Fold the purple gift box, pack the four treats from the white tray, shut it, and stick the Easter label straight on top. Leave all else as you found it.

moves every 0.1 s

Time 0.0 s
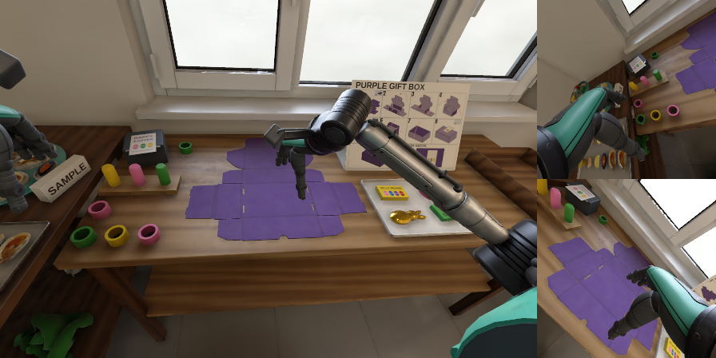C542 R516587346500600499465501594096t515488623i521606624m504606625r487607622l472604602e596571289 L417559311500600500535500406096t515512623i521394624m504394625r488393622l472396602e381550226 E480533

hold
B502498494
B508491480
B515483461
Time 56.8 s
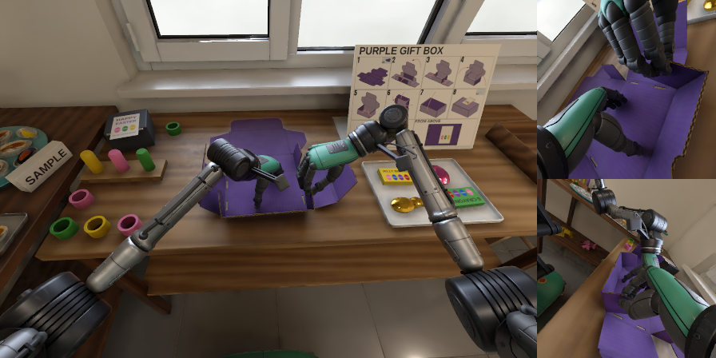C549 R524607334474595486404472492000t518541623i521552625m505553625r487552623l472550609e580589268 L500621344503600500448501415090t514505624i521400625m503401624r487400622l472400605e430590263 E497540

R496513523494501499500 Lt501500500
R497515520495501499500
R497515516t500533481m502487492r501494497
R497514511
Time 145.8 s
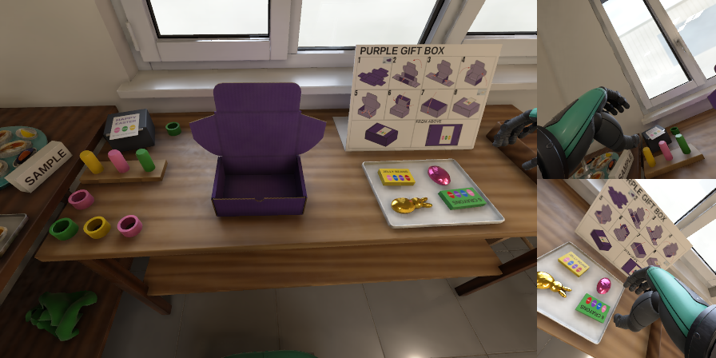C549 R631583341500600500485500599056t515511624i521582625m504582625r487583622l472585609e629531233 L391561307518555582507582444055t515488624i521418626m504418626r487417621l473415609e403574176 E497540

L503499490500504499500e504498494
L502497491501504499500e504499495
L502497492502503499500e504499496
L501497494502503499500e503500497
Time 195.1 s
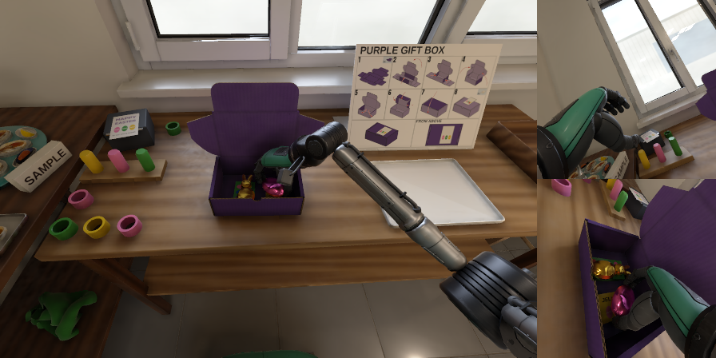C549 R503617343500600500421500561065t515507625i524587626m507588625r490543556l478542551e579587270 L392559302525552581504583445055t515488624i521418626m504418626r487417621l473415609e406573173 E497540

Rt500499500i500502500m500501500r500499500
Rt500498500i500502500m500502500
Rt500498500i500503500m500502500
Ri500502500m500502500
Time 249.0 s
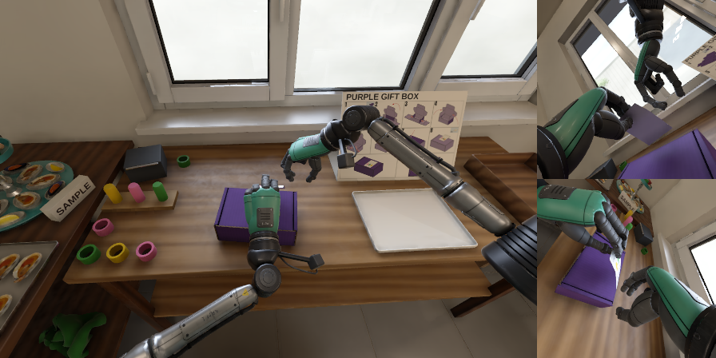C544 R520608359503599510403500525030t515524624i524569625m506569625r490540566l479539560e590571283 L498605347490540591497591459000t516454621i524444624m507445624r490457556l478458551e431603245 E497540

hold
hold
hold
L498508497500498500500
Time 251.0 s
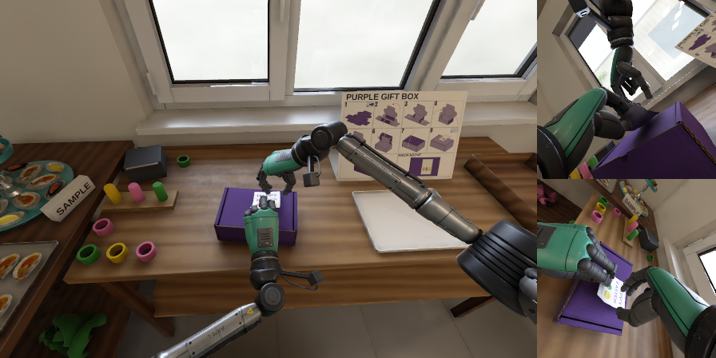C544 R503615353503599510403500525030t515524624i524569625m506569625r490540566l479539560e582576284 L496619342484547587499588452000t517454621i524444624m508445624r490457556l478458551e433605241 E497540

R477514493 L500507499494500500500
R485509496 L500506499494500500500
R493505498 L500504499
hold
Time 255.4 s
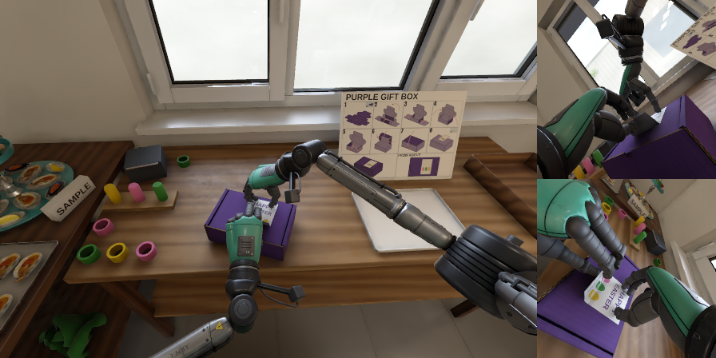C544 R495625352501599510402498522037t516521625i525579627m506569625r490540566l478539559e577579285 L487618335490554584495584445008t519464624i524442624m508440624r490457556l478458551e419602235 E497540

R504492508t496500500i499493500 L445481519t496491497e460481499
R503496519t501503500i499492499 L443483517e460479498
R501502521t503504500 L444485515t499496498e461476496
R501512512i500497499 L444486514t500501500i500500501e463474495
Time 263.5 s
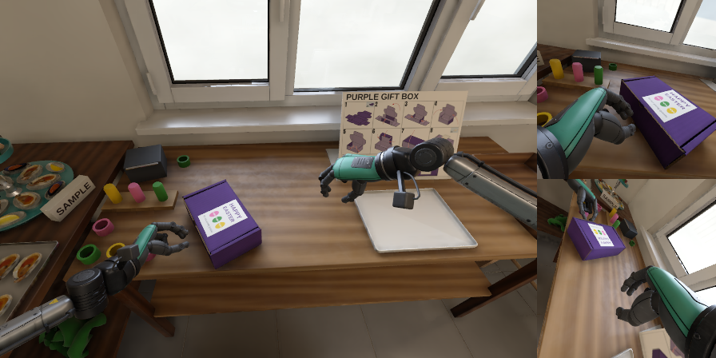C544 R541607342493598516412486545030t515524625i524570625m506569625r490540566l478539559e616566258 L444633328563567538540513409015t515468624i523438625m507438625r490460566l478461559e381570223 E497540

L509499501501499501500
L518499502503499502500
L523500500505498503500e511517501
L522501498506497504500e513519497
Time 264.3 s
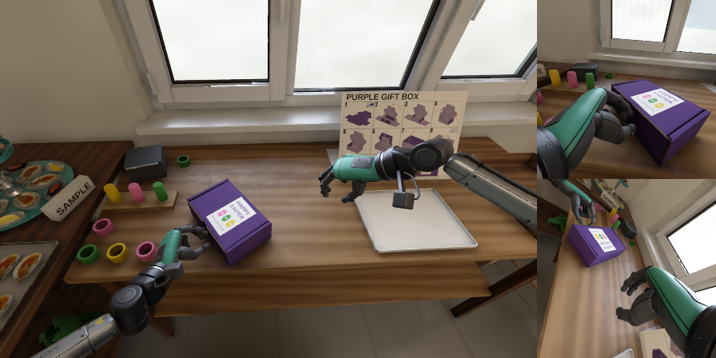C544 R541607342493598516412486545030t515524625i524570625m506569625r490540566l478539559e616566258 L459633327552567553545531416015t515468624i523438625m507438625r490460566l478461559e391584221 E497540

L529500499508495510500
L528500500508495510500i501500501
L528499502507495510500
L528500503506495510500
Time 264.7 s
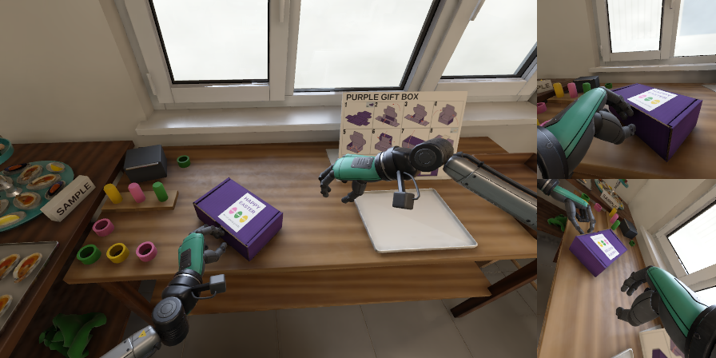C544 R541607342493598516412486545030t515524625i524570625m506569625r490540566l478539559e616566258 L470633328538567564546546424015t515468624i524439626m507438625r490460566l478461559e403595220 E497540

L524499504505496509500e526517508
L518500504504496507500e520512508
L510500503502498504500i500499500
hold
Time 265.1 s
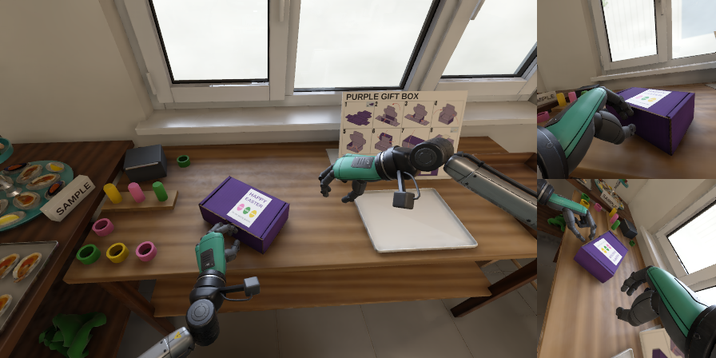C544 R541607342493598516412486545030t515524625i524570625m506569625r490540566l478539559e615566258 L477633329528567569544555429014t515468624i524439626m507438625r490460566l478461559e412600223 E497540

hold
Li500499500
hold
L503500500500503501500
L508500501501509501500
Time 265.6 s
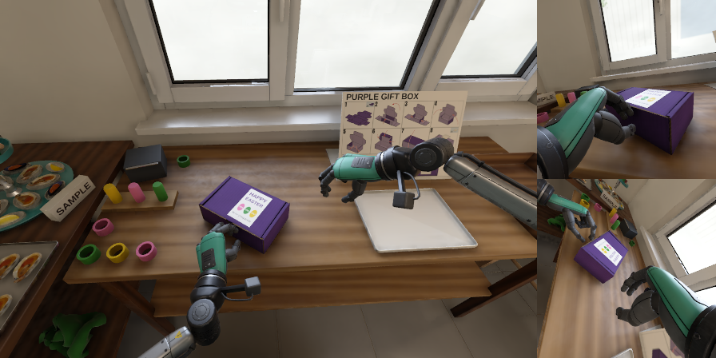C544 R541607342493598516412486545030t515524625i524570625m506569625r490540566l478539559e615566258 L477633329528567568543555428015t515468624i524438626m507438625r490460566l478461559e412600223 E497540

L515500502502510503500
L521500503503505506500
L527499504503499508500
L528499506503496509500
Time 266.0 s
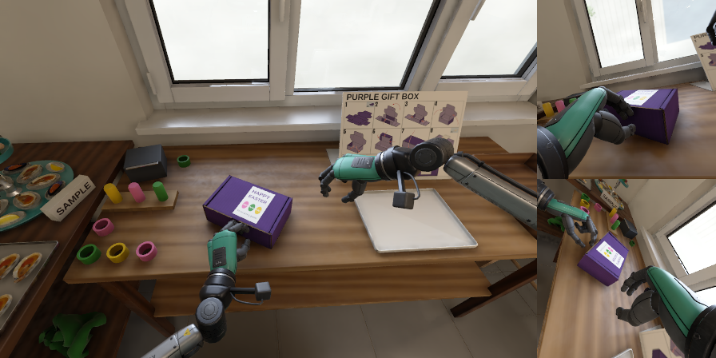C544 R541607342493598516412486545030t515524625i524570625m506569625r490540566l478539559e616566258 L485633331528567569533560427015t515468624i524439625m507438625r490460566l478461559e415601226 E497540

L527499506503496509500
L525500507503496508500
L525499509503496508500
L525500510502496509500e530505516
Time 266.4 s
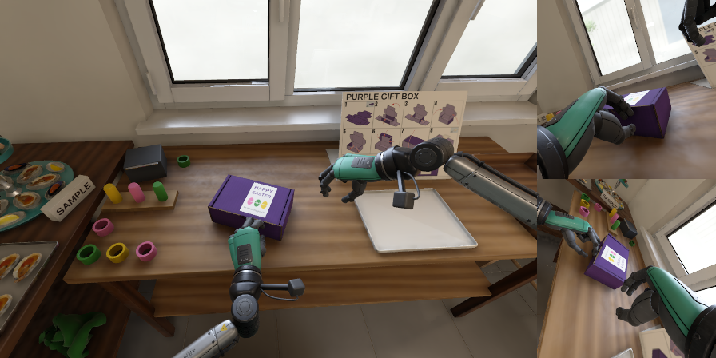C544 R541607342493598516412486545030t515524625i524570625m506569625r490540566l478539559e616566258 L495633334516567573530567432015t515468624i524439625m507438625r490460566l478461559e428606230 E497540

L525500511501496510500i500499500
L524500513501496510500
L521499512501496508500
L517499510501497507500
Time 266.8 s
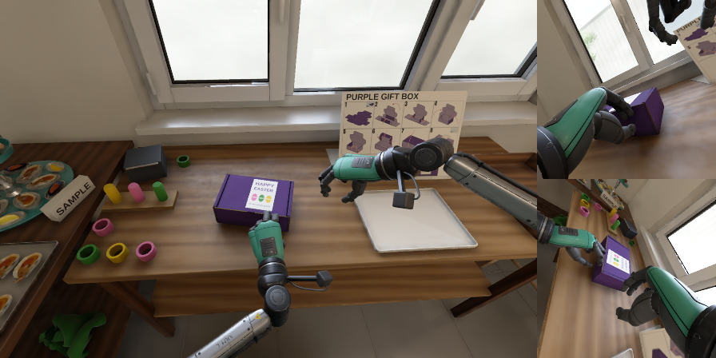C544 R541607342493598516412486545030t515524625i524570625m506569625r490540566l478539559e615566258 L504633339503567574525571435015t515468624i524438625m507438625r490460566l478461559e440606237 E497540

L511498501500498504500
L505495489
L501494484
L499497489
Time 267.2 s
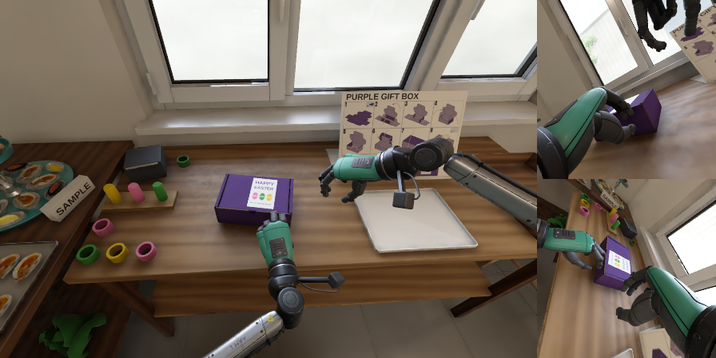C544 R541607342493598516412486545030t515524625i524570625m506569625r490540566l478539559e615566258 L507632336499567574523572435015t515468624i524438625m507438625r490460566l478461559e443607236 E497540

hold
Li500501500
hold
R499500501 L498498499
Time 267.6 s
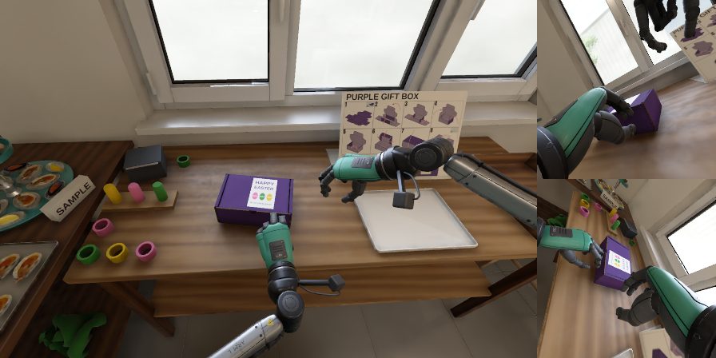C544 R541607342493598516412486545030t515524625i524570625m506569625r490540566l478539559e615566258 L507632335499567574523572435015t515468624i524438625m507438625r490460566l478461559e443607235 E497540

R491501507500499499500 L489489494500501501500
R482502516499497498500 L478479489500502501500
R471503525499496497500 L464474488499503502500
R465504530499496497500 L454473491499505503500e449492486
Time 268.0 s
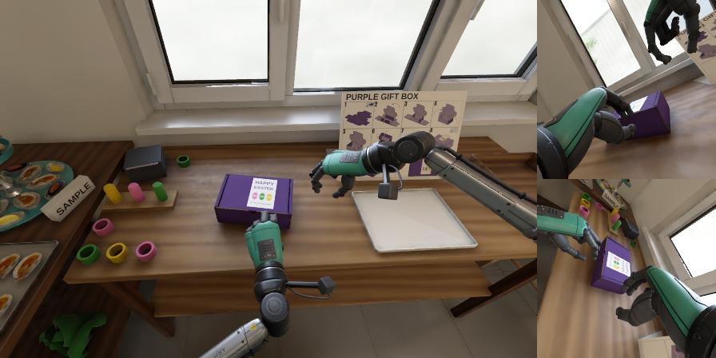C544 R534608348494599514410489542030t515524625i524569625m506569625r490540566l478539559e608570266 L499625332500567574521572434014t515468624i524439625m507438625r490460566l478461559e433607231 E497540

R462504533499496497500 L448476495499506504500e442486489
R462504533499496498500 L445479499500506504500e441480492
R462504533500496498500 L444482502499506504500
R462505532500496498500 L444482504499506504500
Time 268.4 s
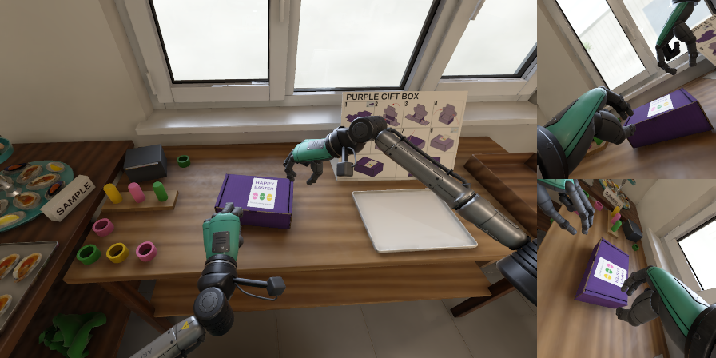C544 R519610361497599512407492536030t515524625i524569625m506569625r490540566l478539559e592573281 L478616331503569573511572432014t515468624i524439625m507438625r490460566l478461559e410599227 E497540

R461507530500496497500 L445481506499506503500
R460510527499496497500 L446481509499506503500e450458498
R461515519500496497500 L451481512499506504500e456457502
R465519511500496498500 L458483514500506504500e465460503
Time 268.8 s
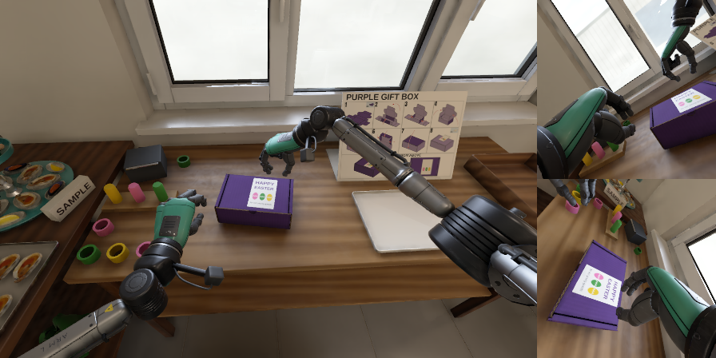C544 R503614371500599510405497531030t515524625i524569625m506569625r490540566l478539559e572570292 L456608334506570571501571430014t515468624i524439625m507438625r490460566l478461559e390583225 E497540

R473525505500497498500 L466486512499506504500
R481526503500497498500 L473488510499506504500
R490526501 L485492506
R496520500 L494497503
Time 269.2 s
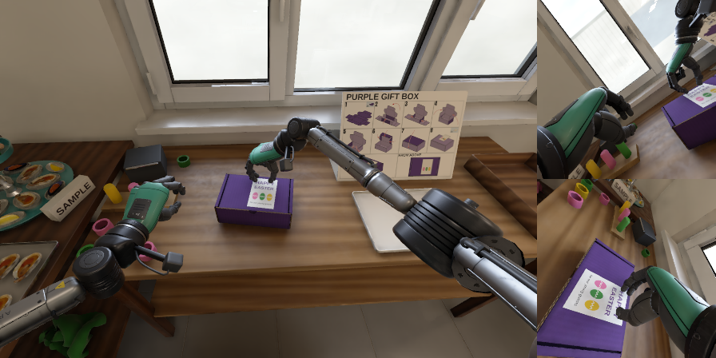C544 R494624373503599510404500526030t515524625i524569625m506569625r490540566l478539559e561570293 L445603338508571570492570430014t515468624i524439625m507438625r490460566l478461559e382571226 E497540

R500512500500500500500
hold
hold
R501505500t501502499
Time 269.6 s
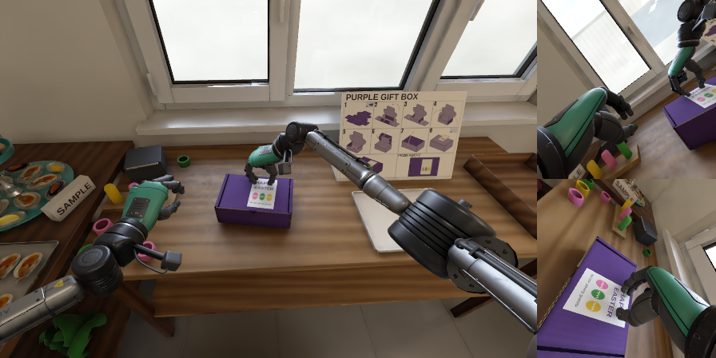C544 R494625373503599510404500526031t514523625i523568625m506569625r490540566l478539559e560571294 L445603338508571570492571430014t515468624i524439625m507438625r490460566l478461559e381571226 E497540

R502496500 L500501501
R501486498
R500482491
R498485481t500499500
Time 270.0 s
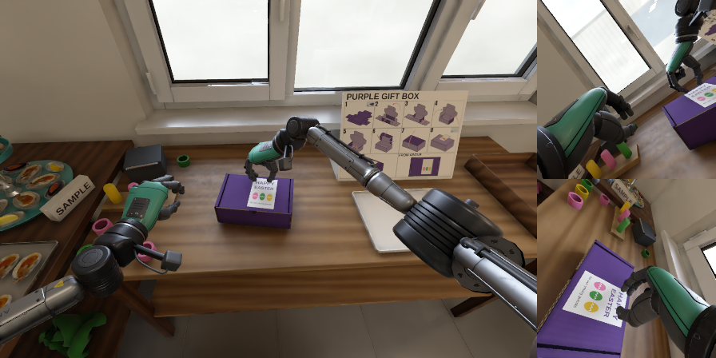C544 R494621372503599510404500526029t515525624i524569625m506569625r490540566l478539559e562570293 L445603338508571570492570429014t515468624i524439625m507438625r490460566l478461559e382571226 E497540

R497493466e528511488
R496498458e531513485
R497507460
R497514471
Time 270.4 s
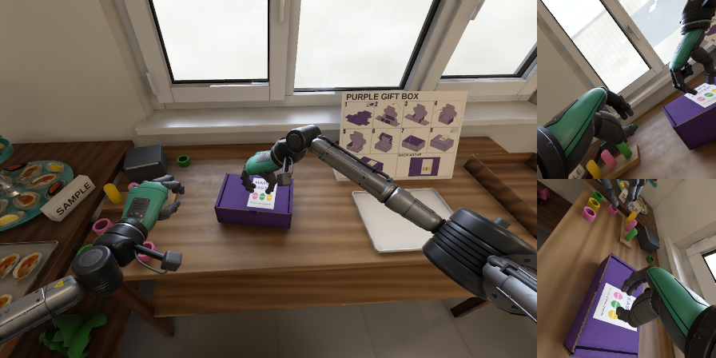C544 R493620357503599511404500527030t515524624i524569625m506569625r490540566l478539559e573575288 L445603338508571570492571430014t515468624i524439625m507438625r490460566l478461559e381571226 E497540

R498518485
R500518495
R500511499
hold
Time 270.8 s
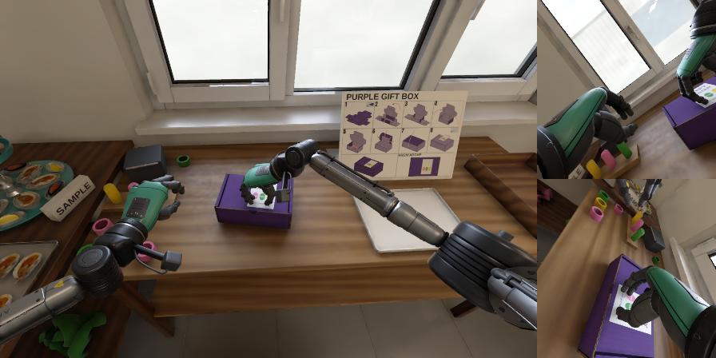C544 R492626353502599510404499526029t515524624i523568625m506569625r490540566l478539559e575578286 L445603338508571570492571430014t515468624i524439625m507438625r490460566l478461559e382571226 E497540

R501504500
R501504500t500500501
hold
Ri501502501
hold
Ri501502501
hold
Ri501503501
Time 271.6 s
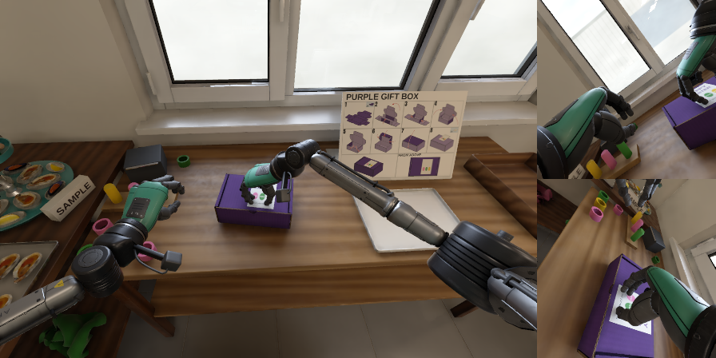C544 R492626354502599510404499527029t515525625i524568625m506569625r490540566l478539559e574578286 L445603338508571570492571430014t515468624i524439625m507438625r490460566l478461559e382571226 E497540

Rt499499500
L500501501
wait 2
Ri500504500
hold
Rt500499499i500504501
R500498500i501504501
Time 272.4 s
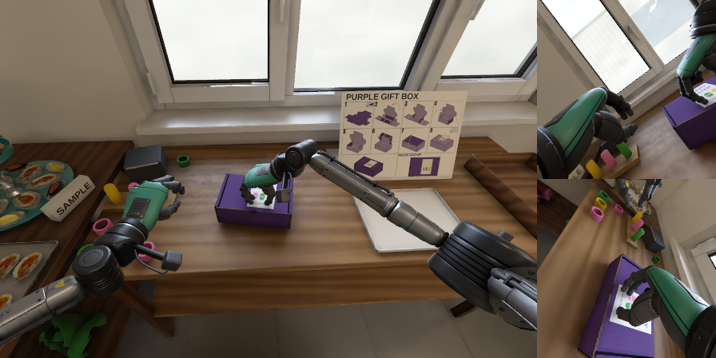C544 R492626353502599510404499527029t514525624i523569625m506569625r490540566l478539559e574578286 L445604338508571570492571430014t515468624i524439625m507438625r490460566l478461559e382571226 E497540

R500486500
R505472500501501500500
R515461500501504502500t500500501i500498500
R529462500501506503500
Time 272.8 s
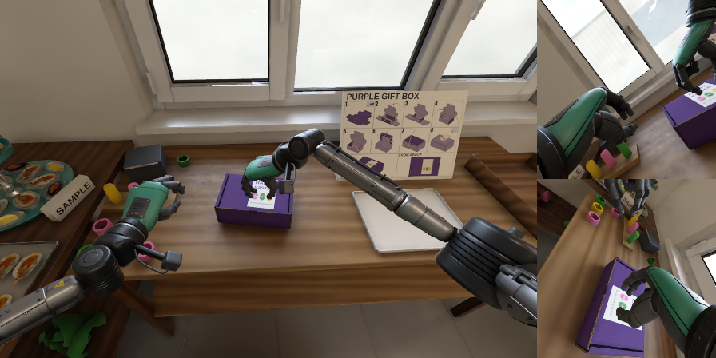C544 R495617353502599511404499529032t515523624i524572626m506569625r490540566l478539559e578576286 L445604338508571570492571430014t515468624i524439625m507438625r490460566l478461559e382571226 E497540

R544471501501507504500i499497499
R554482502502507504500t500501500
R558488502502507504500
R558491502501507503500
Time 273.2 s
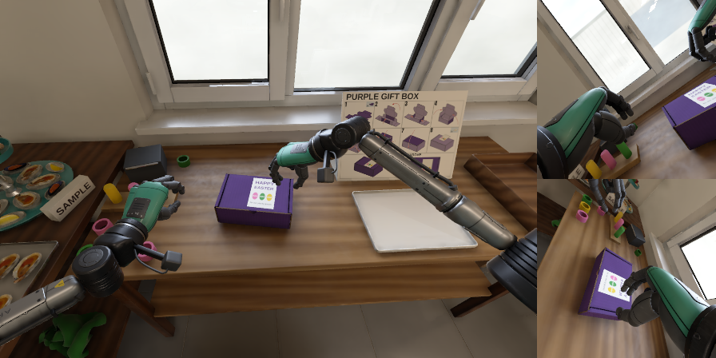C544 R514608354497599514408492538030t515524624i523569625m506569625r490540566l478539559e593574279 L445604338508571570492571430014t515468624i524439625m507438625r490460566l478461559e382571226 E497540

R558492501501507503500
R552492501501507503500e531487477
R541494501501507504500
R526496501501505503500
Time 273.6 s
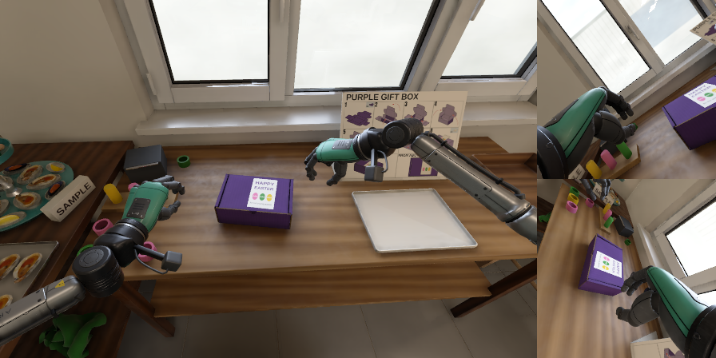C544 R535605355494599516413487547030t515524624i523569625m506569625r490540566l478539559e606570269 L445604338508571570492571430014t515468624i524439625m507438625r490460566l478461559e382572226 E497540

R511499500
hold
hold
hold
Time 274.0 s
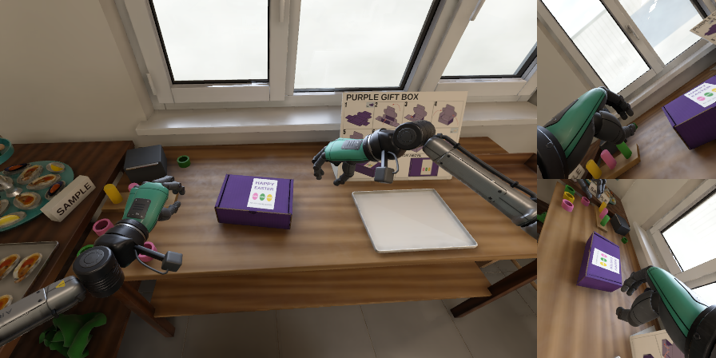C544 R538605355493598516414486548030t515524624i523569625m506569625r490540566l478539559e608569268 L445604338508571570492571430014t515468624i524439625m507438625r490460566l478461559e382572226 E497540

hold
hold
hold
hold
